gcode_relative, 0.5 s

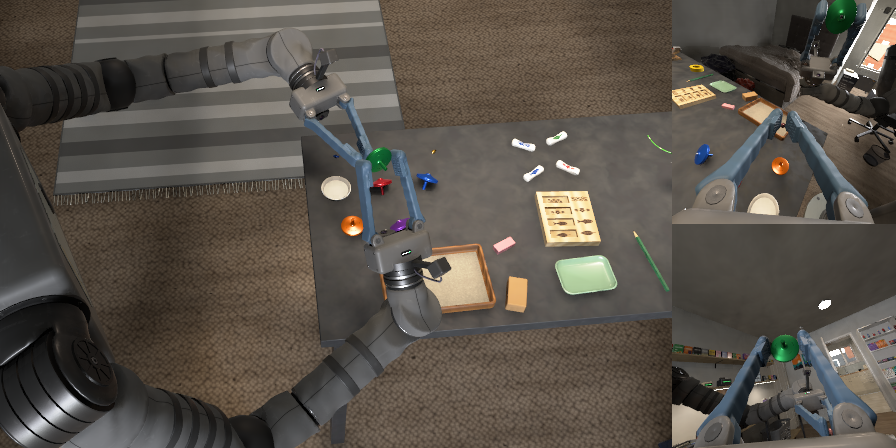R 572 -73 323, 11 66 74, 99 -2 -14, 43. L 614 57 182, 10 -97 -22, -99 -12 6, 6. Camera 154 -674 1235, 28 49 -83, 88 -48 1

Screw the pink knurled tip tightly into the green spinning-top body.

T1 G91 G1 X-0.3 Y0.2 Z0.1 A0.0 B0.0 C0.0 S33.5
T2 G91 G1 X-12.5 Y-13.7 Z49.9 A-18.8 B4.1 C-0.3 S0.0
